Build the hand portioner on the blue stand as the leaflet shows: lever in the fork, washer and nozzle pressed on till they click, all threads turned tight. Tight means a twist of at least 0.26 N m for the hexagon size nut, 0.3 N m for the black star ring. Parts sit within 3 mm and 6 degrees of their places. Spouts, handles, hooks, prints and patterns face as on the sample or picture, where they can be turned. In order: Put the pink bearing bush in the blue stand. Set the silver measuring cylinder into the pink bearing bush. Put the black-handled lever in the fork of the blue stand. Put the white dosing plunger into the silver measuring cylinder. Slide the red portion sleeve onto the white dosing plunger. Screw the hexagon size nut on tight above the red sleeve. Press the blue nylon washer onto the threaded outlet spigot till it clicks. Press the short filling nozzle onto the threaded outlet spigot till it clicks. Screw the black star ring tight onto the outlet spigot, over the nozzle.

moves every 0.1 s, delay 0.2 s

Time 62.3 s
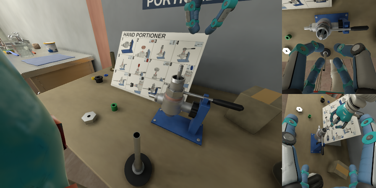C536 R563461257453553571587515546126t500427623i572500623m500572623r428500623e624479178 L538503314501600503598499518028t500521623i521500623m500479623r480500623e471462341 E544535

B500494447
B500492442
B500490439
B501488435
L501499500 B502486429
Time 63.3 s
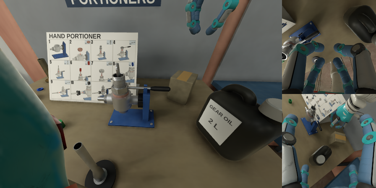C536 R563461257454553571587515546126t500427623i572500623m500572623r428500623e623479176 L539503313501600503598499518028t500521623i521500623m500479623r480500623e473462341 E544535

B503471427
B502468432
B502465433
B502463433
B501459440
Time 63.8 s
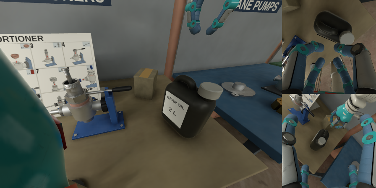C536 R563461257453553571587515546126t500427623i572500623m500572623r428500623e624479180 L539503313501600503598499518028t500521623i521500623m500479623r480500623e469462340 E544535

B501456446
R500499500 B501454450
B500451453
B499449457
B499446462
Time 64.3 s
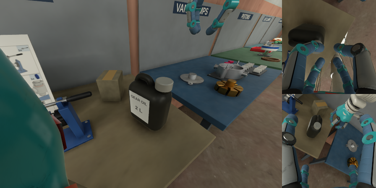C536 R563461257453553571587515546126t500427623i572500623m500572623r428500623e624479179 L539503313501600503598499518028t500521623i521500623m500479623r480500623e470462340 E544535

B499444467
B498442472
B498440477
B498438484
B497437490
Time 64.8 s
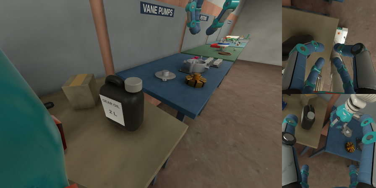C536 R563461257453553571587515546126t500427623i572500623m500572623r428500623e624479178 L539503313501600503598499518028t500521623i521500623m500479623r480500623e471462340 E544535

B496436490
B496437477
B497438466
B499437477
B496436496
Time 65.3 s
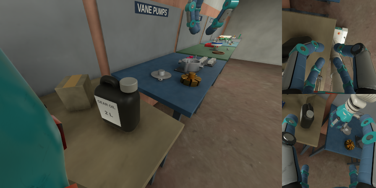C536 R563461257454553571587515546126t500427623i572500623m500572623r428500623e625479178 L539503313501600503598498518028t500521623i521500623m500479623r480500623e471462340 E544535

B487436501
B475438484
B466440476
B458441475
B451442476
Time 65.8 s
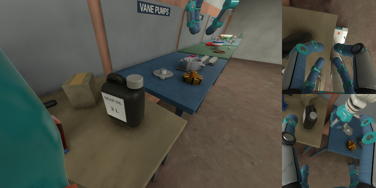C536 R563461257453553570587515546126t500427623i572500623m500572623r428500623e625478177 L538503313501600502598499518028t500521623i521500623m500479623r480500623e474462342 E544535

B445443476
B440445476
B437446477
B436447477
B437448477
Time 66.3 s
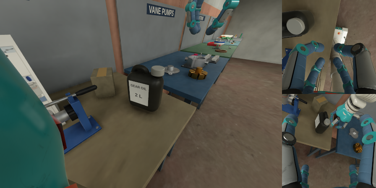C536 R563461257453553571587515546126t500427623i572500623m500572623r428500623e626479178 L538503313501600503598499518028t500521623i521500623m500479623r480500623e475462343 E544535

B439449478
B444450478
B450451478
B457452478
B466452478
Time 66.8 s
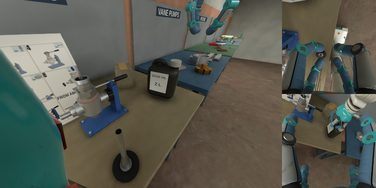C535 R563461257454553571587515546126t500427623i572500623m500572623r428500623e624479176 L539503313501600503598499518028t500521623i521500623m500479623r480500623e473462341 E544535

B475452478
B486453478
B496453480
B500453485
L502499500 B502452508
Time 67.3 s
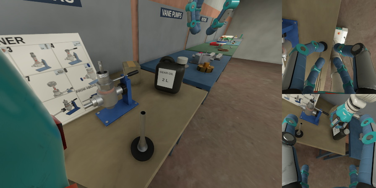C536 R563461257454553571588515546126t500427623i572500623m500572623r428500623e624479176 L539503313501600503598498518028t500521623i521500623m500479623r480500623e474462341 E544535

R498499500 L498498500 B502452527
B502452539
L496498500 B500455537
R501499500 B500456540
L501500500 B501458548
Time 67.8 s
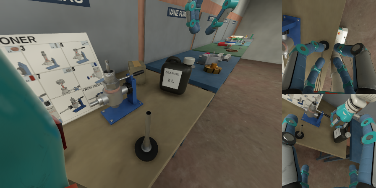C536 R563461257454553571587515546126t500427623i572500623m500572623r428500623e624479175 L538503313501600503598499518028t500521623i521500623m500479623r480500623e475462341 E544535

B501459561
B499460575
B497463575
L498498500 B496467565
R501499498 B496470566
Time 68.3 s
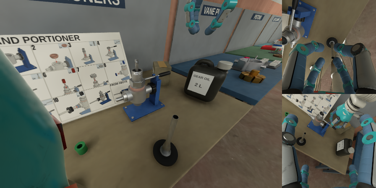C536 R563461257453553571587515546126t500427623i572500623m500572623r428500623e622479172 L538503314501600503598499518028t500521623i521500623m500479623r480500623e477462342 E544535

B496472578
B495474582
B495477576
R499498499 B496481566
B496484565
